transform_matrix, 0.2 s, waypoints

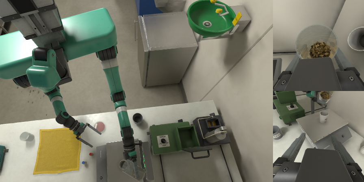R 321 -51 224, 70 52 -49, 59 -81 0, 80. L 594 105 229, 87 -19 -46, -49 -27 -83, 71. Base. Camera 573 133 1273, -40 17 -90, 39 92 0
right matrix: 0.396 0.592 0.702 0.321 0.288 -0.806 0.518 -0.051 0.872 -0.003 -0.490 0.224; gripper: 0.080
left matrix: -0.032 -0.492 0.870 0.594 -0.945 -0.268 -0.187 0.105 0.325 -0.828 -0.456 0.229; gripper: 0.071
base: 0.000 0.000 0.000

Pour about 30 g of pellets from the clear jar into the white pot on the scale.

right matrix: 0.395 0.590 0.705 0.321 0.284 -0.808 0.517 -0.051 0.874 -0.004 -0.486 0.224
left matrix: -0.020 -0.590 0.808 0.605 -0.983 -0.134 -0.122 0.118 0.181 -0.796 -0.577 0.196; gripper: 0.066
